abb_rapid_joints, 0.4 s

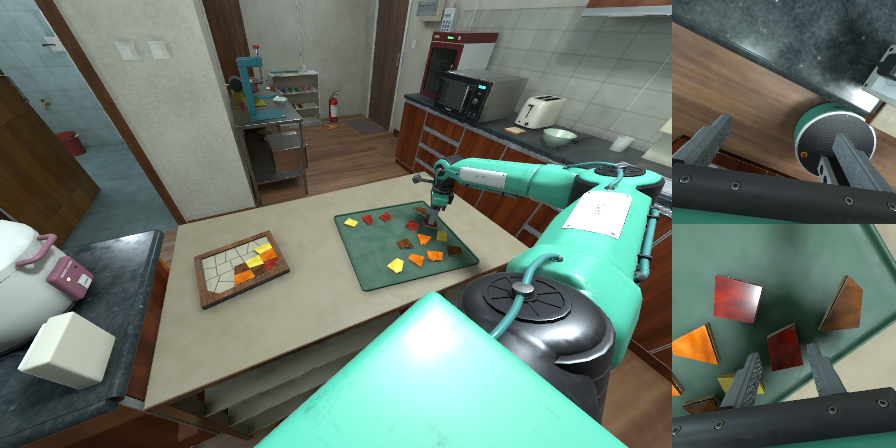R joints 63 92 -81 79 -86 72 -48, 419 -750 866, -1 -1 -100, 58 -82 0, 49. L joints 102 78 -92 109 95 -98 31, 498 463 1057, 0 0 -100, 0 -100 0, 110. Torso joints 631. Base. Head -37 42. Camera 120 -52 1428, 59 -45 -67, -61 -79 0
T_ROB_R: MoveAbsJ [62.5,91.6,-81.2,79.5,-86.2,72.0,-48.0], vmax, fine, tool0;
T_ROB_R: g_MoveTo 49.4;
T_ROB_L: MoveAbsJ [101.8,77.8,-92.0,108.7,95.5,-98.2,31.3], vmax, fine, tool0;
T_ROB_L: g_MoveTo 110.0;
Set_torso [630.9];
Set_base [0.0,0.0,0.0];
Set_head [-37.5,42.2];

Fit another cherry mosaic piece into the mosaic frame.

T_ROB_R: MoveAbsJ [61.3,90.8,-82.0,78.7,-85.8,70.0,-47.6], vmax, fine, tool0;
Set_base [0.0,-0.1,0.0];
